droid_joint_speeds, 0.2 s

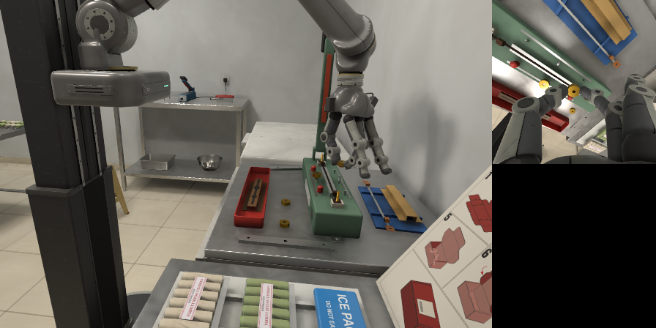R joints -12 47 -21 92 6 49 27, 666 -43 145, 3 -5 -100, 57 -82 5, 18, tips 0 -22 176, 30 103 173, 0 19 178, -30 96 176. Torso joints 945. Base. Camera 498 -794 366, -9 94 -32, 99 11 3

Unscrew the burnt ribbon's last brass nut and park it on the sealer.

[-0.35, 0.24, -0.13, -0.21, 0.16, 0.08, 0.77, 0.98, 0.000, 0.000, 0.000, 0.000, 0.000, 0.000, 0.000, 0.000, 0.000, 0.000, 0.000, 0.000, 0.000, 0.000, 0.000, 0.00]
